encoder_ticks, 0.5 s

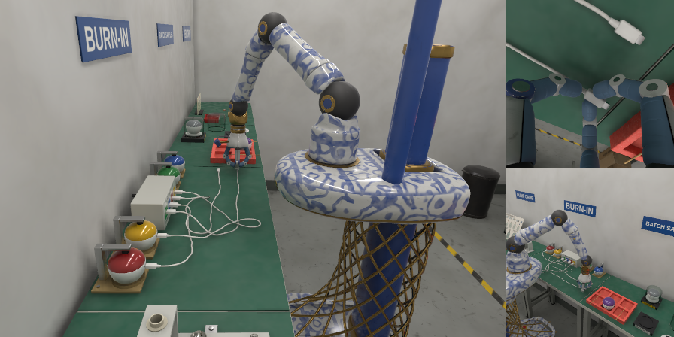R joints 51 51 -1 104 6 28 33, 340 -343 17, 0 6 -100, 0 -100 -6, 14, tips 0 -18 132, 12 6 131, -12 7 131. Torso joints 581. Base. Camera 348 953 535, -5 -93 -37, -100 4 4
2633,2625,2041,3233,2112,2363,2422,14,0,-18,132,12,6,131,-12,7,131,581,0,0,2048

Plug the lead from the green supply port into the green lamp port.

2631,2593,2037,3240,2112,2390,2423,0,0,-13,130,7,4,129,-6,4,128,581,0,0,2048
